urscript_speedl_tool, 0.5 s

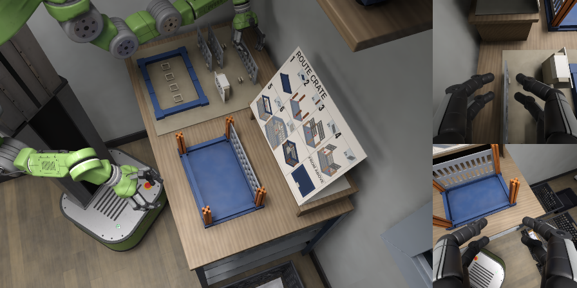R -207 1064 400, 60 80 -1, -2 0 -100, 58, tips 18 -36 146, 18 37 147, -18 37 146, -18 -37 146. L 121 1110 1019, 24 84 -49, -94 7 -34, 35, tips 19 25 147, 18 -25 146, -18 -26 147, -18 25 146. Base. Camera 1268, -1 88 47, 100 2 0

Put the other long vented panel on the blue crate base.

speedl(in_tool([0.000, 0.000, 0.000, 0.00, 0.00, 0.00]), a=5) # right
rq_move(137) # right
set_thumb([0.000, 0.000, 0.000]) # right
set_index([0.000, 0.000, 0.000]) # right
set_middle([0.000, 0.000, 0.000]) # right
set_ring([0.000, 0.000, 0.000]) # right
speedl(in_tool([-0.033, 0.003, 0.050, -0.01, 0.01, -0.01]), a=5) # left
rq_move(203) # left
set_thumb([0.000, -0.010, 0.000]) # left
set_index([0.000, 0.007, 0.000]) # left
set_middle([0.000, 0.012, 0.000]) # left
set_ring([0.000, -0.010, 0.000]) # left
set_base([0.000, 0.000, 0.000])
